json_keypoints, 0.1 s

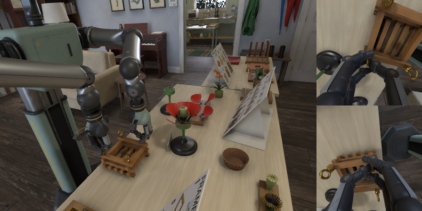R 441 -169 108, 1 1 -100, -99 12 -1, 0, tips 0 0 142, 23 -7 143, 0 13 146, -23 -5 143. L 557 -49 106, 0 0 -100, -98 -19 0, 0, tips 0 2 142, 23 3 143, 0 -10 146, -23 4 143. Base. Camera 919 -588 607, -39 79 -48, 91 41 -7
{"right": {"points": [440.0, -169.8, 228.4, 450.7, -170.4, 108.5, 430.9, -167.9, 108.3], "thumb": [0.0, -0.2, 141.9], "index": [23.0, -7.3, 142.6], "middle": [0.0, 13.0, 146.4], "ring": [-23.0, -4.7, 142.6]}, "left": {"points": [557.0, -48.9, 226.0, 547.0, -50.4, 106.0, 566.7, -46.7, 106.0], "thumb": [0.0, 2.2, 142.3], "index": [23.0, 3.0, 142.5], "middle": [0.0, -10.5, 146.0], "ring": [-23.0, 3.9, 142.6]}, "base": [0.0, 0.0, 0.000]}

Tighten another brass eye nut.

{"right": {"points": [439.1, -172.8, 228.4, 448.1, -177.3, 108.4, 431.5, -166.3, 108.4], "thumb": [0.0, 9.2, 136.7], "index": [23.0, -7.1, 142.6], "middle": [0.0, 2.6, 143.1], "ring": [-23.0, -5.7, 142.6]}, "left": {"points": [558.0, -47.9, 225.7, 547.8, -49.5, 105.7, 567.4, -45.6, 105.7], "thumb": [0.0, -8.9, 136.4], "index": [23.0, 4.2, 142.4], "middle": [0.0, -1.8, 142.9], "ring": [-23.0, 5.1, 142.5]}, "base": [0.1, -0.1, 0.000]}
